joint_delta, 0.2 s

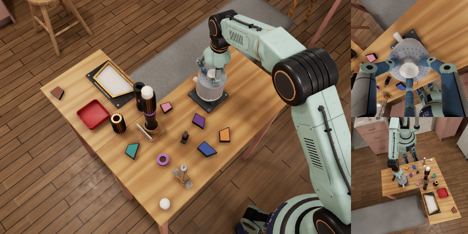R joints 35 43 73 5 59 135, 490 -352 159, 0 0 -100, -99 -12 -1, 51, tips 0 -34 146, 29 17 146, -29 17 147. Torso joints 290. Base. Camera 299 296 1084, 21 -40 -89, -87 -50 2

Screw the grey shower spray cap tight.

R500501497500503212501t500500500i500500500m500500500 B500500500
